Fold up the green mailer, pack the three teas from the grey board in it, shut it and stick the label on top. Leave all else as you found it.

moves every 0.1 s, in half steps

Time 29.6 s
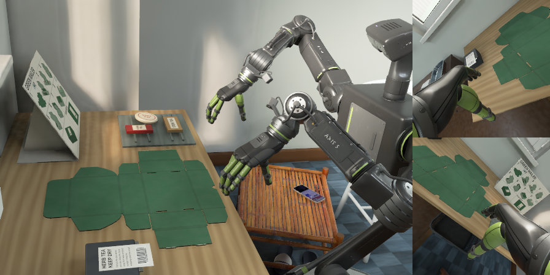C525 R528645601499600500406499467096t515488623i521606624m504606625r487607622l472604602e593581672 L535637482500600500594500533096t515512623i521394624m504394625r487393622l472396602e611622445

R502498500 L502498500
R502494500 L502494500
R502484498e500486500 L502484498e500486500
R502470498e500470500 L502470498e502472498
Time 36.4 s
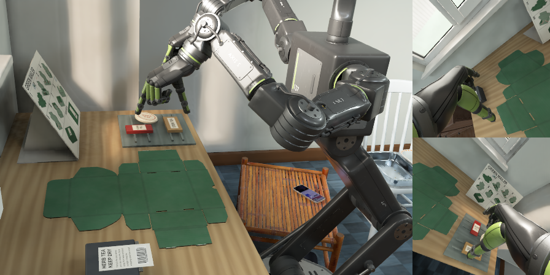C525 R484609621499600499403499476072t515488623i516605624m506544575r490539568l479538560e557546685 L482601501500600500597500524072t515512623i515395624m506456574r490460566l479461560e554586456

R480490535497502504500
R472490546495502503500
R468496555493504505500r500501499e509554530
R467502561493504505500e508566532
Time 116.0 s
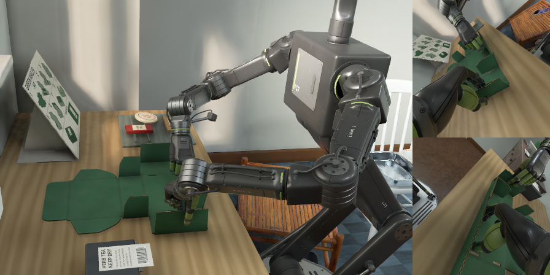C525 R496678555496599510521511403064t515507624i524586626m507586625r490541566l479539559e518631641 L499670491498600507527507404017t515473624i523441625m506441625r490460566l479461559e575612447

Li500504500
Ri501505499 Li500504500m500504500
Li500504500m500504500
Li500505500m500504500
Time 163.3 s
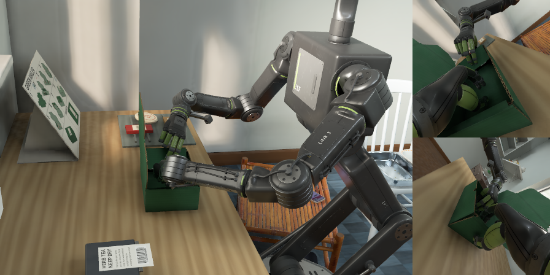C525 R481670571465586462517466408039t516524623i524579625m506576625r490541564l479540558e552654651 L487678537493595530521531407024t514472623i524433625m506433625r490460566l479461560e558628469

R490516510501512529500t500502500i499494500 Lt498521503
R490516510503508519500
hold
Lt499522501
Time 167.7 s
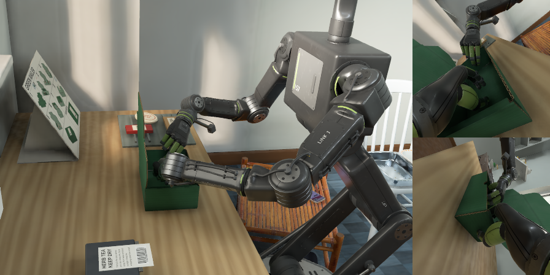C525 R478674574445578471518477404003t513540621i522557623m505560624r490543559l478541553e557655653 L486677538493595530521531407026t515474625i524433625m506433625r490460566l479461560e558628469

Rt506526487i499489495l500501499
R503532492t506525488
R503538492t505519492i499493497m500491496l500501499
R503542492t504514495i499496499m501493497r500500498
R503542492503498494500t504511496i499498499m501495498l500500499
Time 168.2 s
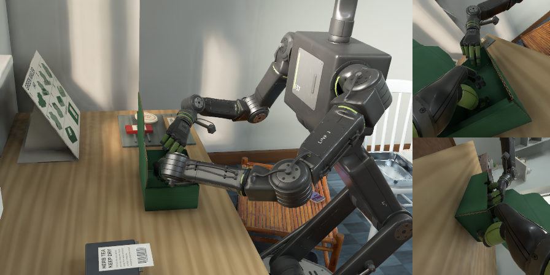C525 R478674574445578470518476404004t513540621i523557623m506560623r490544558l478542552e557655653 L486677538493595530521531407026t515474625i524433625m506433625r490460566l479461560e558628469

Rt504509497i500499499m500496498
R503542494t504508498m500497499
Rt504508498i500501500m500498499
Rt504508498
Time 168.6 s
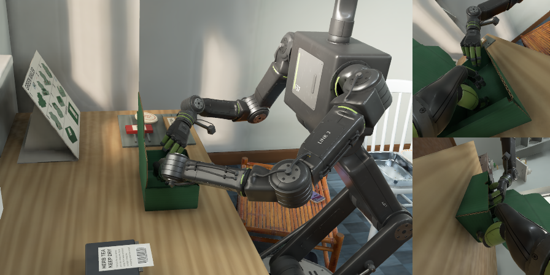C525 R478675573445578470518477404006t512537622i523557623m506559623r490545557l478542551e557655653 L486677537493595530521531407026t515474625i524433625m506433625r490460566l479461560e558628469

Rt504508498m500499500
hold
Rt504507499
hold
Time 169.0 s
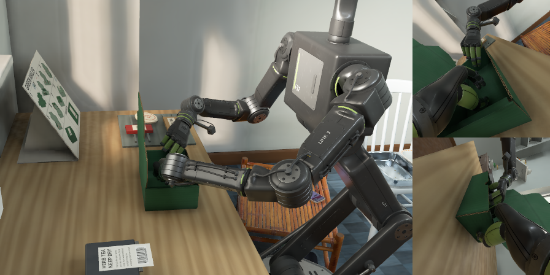C525 R478675573445578470518476405007t512536622i523558623m506559623r490545557l478542551e557655652 L486677537493595530521531407026t515474625i524433625m506433625r490460566l479461560e558628469

hold
Ri500501501
R502534498t502505499m500500499 Lt500501500i500498501m500498501
R502524498t500501500i500499500m500500499r500499500
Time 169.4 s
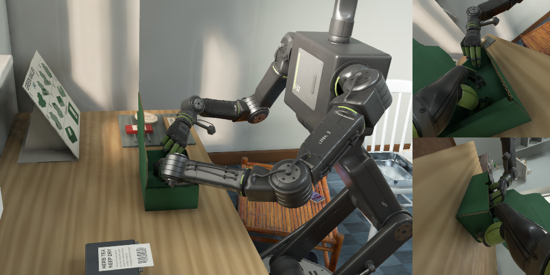C525 R478675573445578470518477404008t512535623i523559624m506559623r490545557l478542551e557655652 L486677537493595530521531407027t515474625i524432626m506432625r490460566l479461560e558628469

R502516500t500499500i500501499m500502500r500500501 Li500499500
R502506500t500497500i500503500m500504501r500500501
R500496500t501492500i500508500m500507501l500500501
R500486500t502478501i501521502m500519502r500497503l501499504
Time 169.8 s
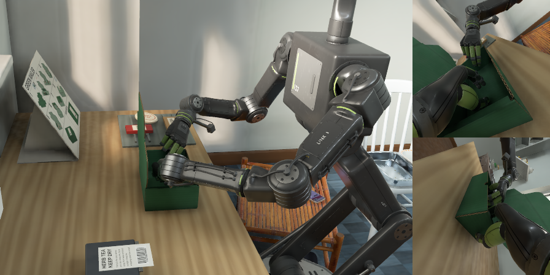C525 R478675573447580471518477404015t512532623i523562624m506563624r490545557l478542551e556655653 L486677537493595530521531407028t515475625i524432625m506431626r490460566l479461560e558628469

R500482502t502469501i501532502m500528502r500495506l500499503 L504492503
R502486502t502467501i501538501m500534502r500498504l501498505 L506474509500496500500
R504484501500498498500t501473499m500528500r500500502l500500503 L508454514500494500500
R502458500504496489500r500500502l500500503 L509436508498496500500
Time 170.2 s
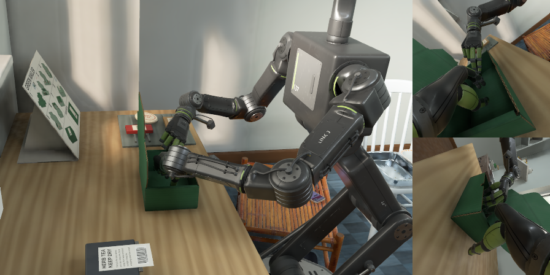C525 R479671573449581471518477404096t515492624i524604625m506603626r490542562l478540557e554654653 L487671539492595530523531408028t515475625i524432625m506431626r490460566l479461560e559626467

R502436500506494479500i500503499r500499503l500500502 L513424496496498499500
R502434502508494477500r500499503 L518414481494500499500
R502444502508496477500e449478489 L520414469494500497500e507448463
R503458505505502481500l501500501 L519434465496498497500
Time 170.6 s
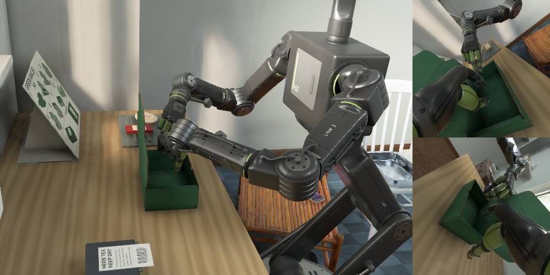C525 R479658574464590474518479404096t515488623i524606624m506606625r490540566l478540558e543649653 L490653534493596526525527407028t515475625i524432625m506431626r490460566l479461560e560617460

R503468509505508483500 L517456464
R501472516503514482500 L515470464499498496500
R498474524503520482500l500499501 L511476463501494494500
R497478530504526480500 L508480465503490492500
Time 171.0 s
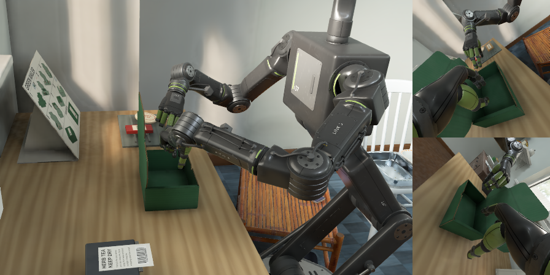C525 R479654578472594479506480402096t515488623i524606624m506606625r490540566l479540559e539646653 L492648527494597525528526407028t515475625i524432625m506431626r490460566l479461560e563613454

R496480534503530482500 L509484463504486491500
R495480538501532484500 L507484463504484489500
R495482540501532484500 L505484460504480487500
R492484543501534484500 L503484460507478485500
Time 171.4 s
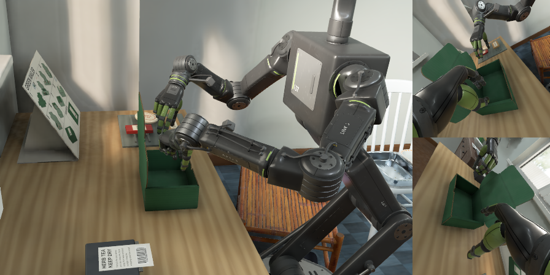C525 R478649587482597486477482404096t515488623i524606624m506606625r490540566l478539560e540644657 L493644518500596529543526414028t515475625i524432625m506431626r490460566l479461560e568611450

R492486543500534486500 L501486460507476483500
R492488547500534486500 L500490457507472481500
R490490547500534488500 L498490457509470481500
R489492549502534488500 L497492459509470481500e521486485
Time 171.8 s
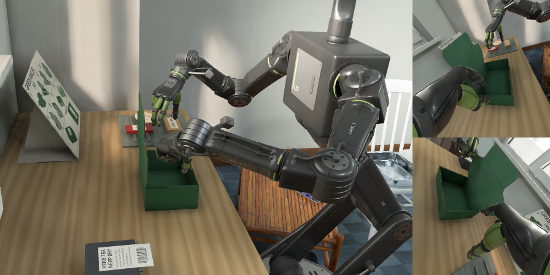C525 R476647597489599490451486414096t515488623i524606624m506606625r490540566l478539560e541643661 L493642509507593536564524427028t515475625i524432625m506431626r490460566l479461560e573609447

R487492552502534488500e506496511 L497492459509470481500
R484492556502536490500 L495492460511470482500
R484494558502536490500 L495496462511470482500
R483496562503532492500 L494496464509470481500
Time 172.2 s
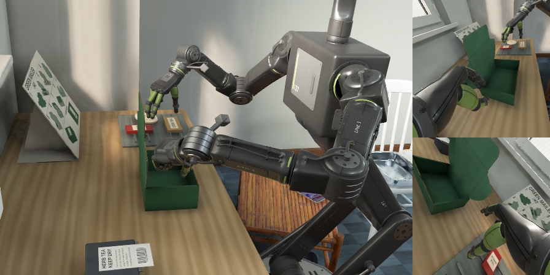C525 R473646608494600493432491427096t515488623i524606624m506606625r490540566l478539560e543642664 L492641502510589544579519442028t515475625i524432625m506431626r490460566l479461560e577607445

R478498567503530492500 L494496464509470481500
R475500571503528494500 L494496466511470482500
R472504578503528494500 L494498466511468482500
R468508588503528496500 L494498466511468484500
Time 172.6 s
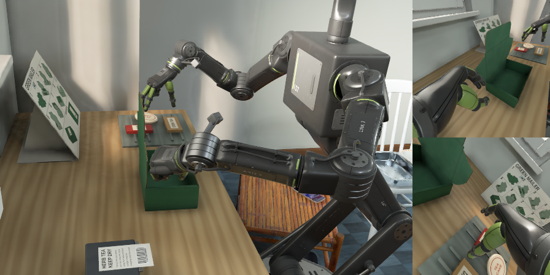C525 R467647626498600495416496446096t515488623i524606624m506606625r490540566l478539560e545639669 L490640493511583555594510467028t515475625i524432625m506431626r490460566l479461560e580605443

R465510593503526496500e505490515 L494498466511470484500
R462512597503524496500 L494500466513470482500
R462514597504522499500 L493498472511474486500
R462514599504522499500 L497498483505486493500
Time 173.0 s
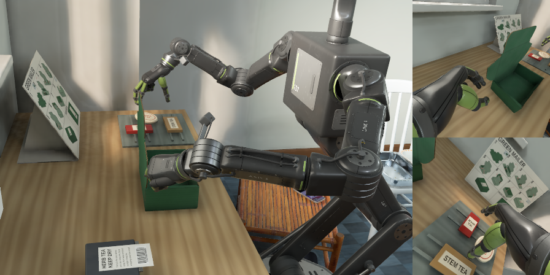C525 R458650647500600498407499462096t515488623i524606624m506606625r490540566l478539560e546636673 L488640487508577564599500487028t515475625i524432625m506431626r490460566l479461560e583604442

R462516599504522499500
R460516598504520501500 L502498500500500500500
R464514585504516501500
R481508547504510501500
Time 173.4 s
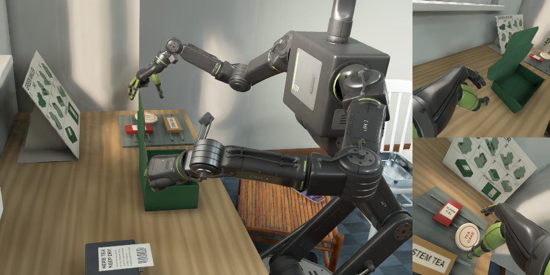C525 R450654666501600499403501475096t515488623i524606624m506606625r490540566l478539560e544632675 L488640487508577564599500487028t515475625i524432625m506431626r490460566l479461560e583604442

R498500514
hold
hold
hold
hold
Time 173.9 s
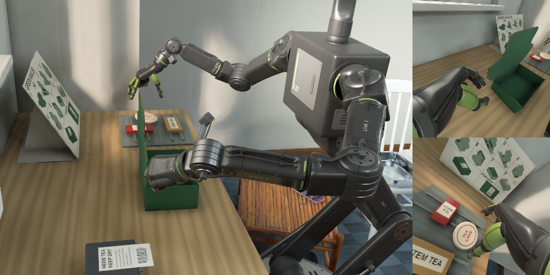C525 R450654667500600500403500476096t515488623i524606624m506606625r490540566l478539560e544632675 L488640487508577564599500487028t515475625i524432625m506431626r490460566l479461560e583604442

R502496498 L502498498
R505496497
hold
hold
hold
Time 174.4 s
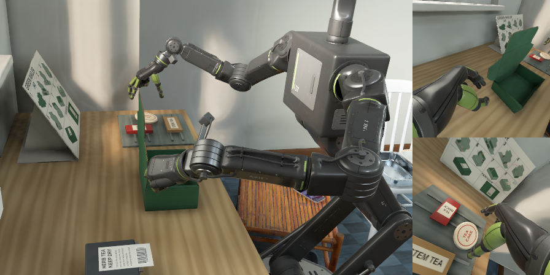C525 R451654667500600500403500476096t515488623i524606624m506606625r490540566l478539560e544632675 L488640487508577564599500487028t515475625i524432625m506431626r490460566l479461560e583604442

R508532501496498511500
R513566504492496523500
R515576507494498523500 L504498501
R511562504497500516500
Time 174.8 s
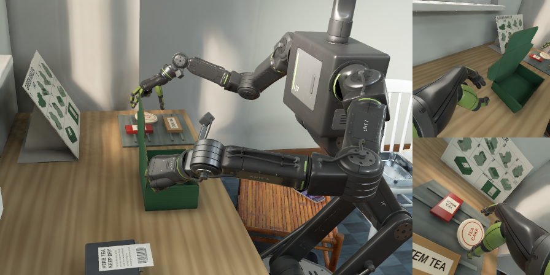C525 R452666667487599496404486474096t515488623i524606624m506606625r490540566l478539560e553639674 L488640487508577564599500487028t515475625i524432625m506431626r490460566l479461560e583604442

R506550501499500508500
R502542498 L500500498
R498532498
R498524498
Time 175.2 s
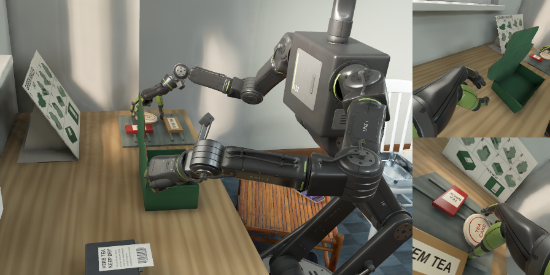C525 R452675667485599496405484474096t515488623i524606624m506606625r490540566l478539560e556643671 L488640487508577564599500487028t515475625i524432625m506431626r490460566l479461560e583604442

R500510500
hold
R502498498
hold
Rt500510501i500495501m500494500
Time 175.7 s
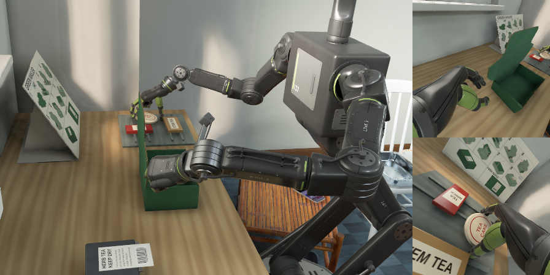C525 R452676667485599496405484474096t515488623i524606624m506606625r490540566l478539560e556643671 L488640487508577564599500487028t515475625i524432625m506431626r490460566l479461560e583604442

Rt500515501i500488501m500488500
Ri500486501m500489500
Rt500502500i500493500m500501500
Rt500518502i499494502m500492501r500500499l501500499
Rt501537499i498485503m500483500r500500497l501500497
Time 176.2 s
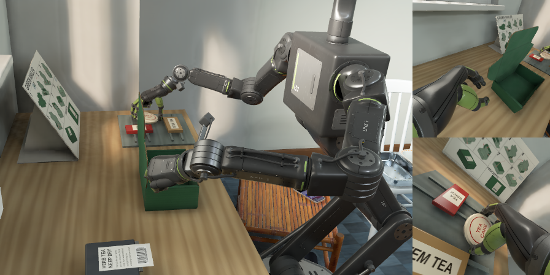C525 R452676667485599496405485474088t515496624i524598625m506600625r490540566l479539560e556643671 L488640487508577564599500487028t515475625i524432625m506431626r490460566l479461560e583604442

Rt503551494i498477502m499475498
Rr500500497l501500497
Rt503549493i498476501m500474498r500500497l501500497
hold
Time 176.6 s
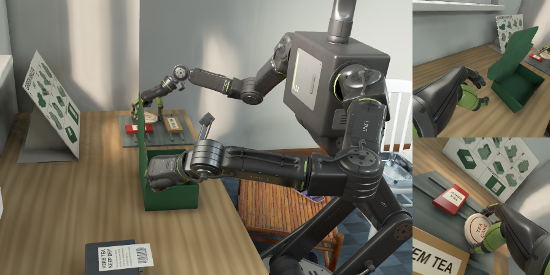C525 R452676667485599496405485474085t515499625i524598626m506600626r490540562l479539556e556643671 L488640487508577564599500487028t515475625i524432625m506431626r490460566l479461560e583604442

Rr500500497l500500498
Rr500500497l500500498
hold
R502484500
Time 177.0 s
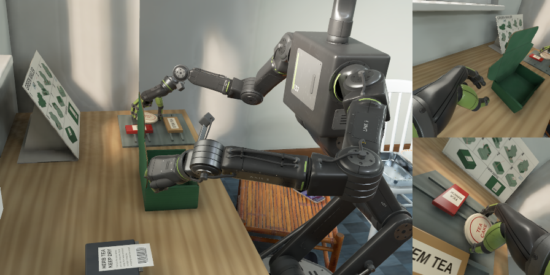C525 R452676667485599496405485474085t515499625i524598626m506600626r490540558l479539553e556643671 L488640487508577564599500487028t515475625i524432625m506431626r490460566l479461560e583604442

R504456503500500498500r500501498l500501499
R507436497501498496500e488484512
R509434485501494496500
R517440464502488498500r499501499l500501499
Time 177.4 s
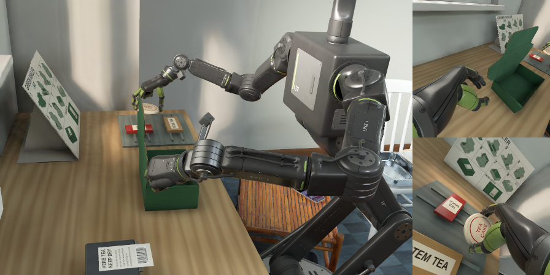C525 R453666666487599496405487472085t515499625i524598626m506600626r491541557l479540552e554641673 L488640487508577564599500487028t515475625i524432625m506431626r490460566l479461560e583605442

R525442439502480498500
R531446420503474496500
R532452410503472496500r500502499l500501499
R535458407502472498500
